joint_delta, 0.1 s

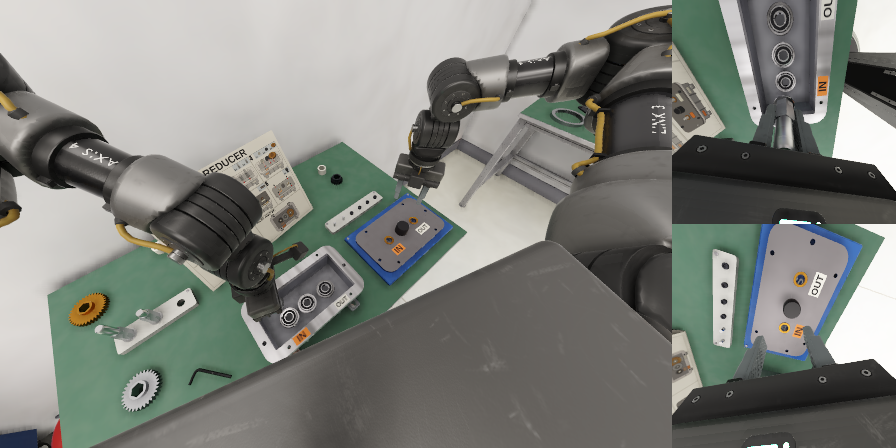R joints 111 56 -120 121 -74 4 15, 431 -381 187, 0 0 -100, -68 -73 0, 52. L joints 105 -3 -106 136 -67 -1 136, 296 43 181, 0 0 -100, -100 2 0, 24. Torso joints 801. Base. Camera 116 -29 666, 53 -22 -82, -38 -92 0

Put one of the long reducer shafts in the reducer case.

L502487505496500504499476 B500500500
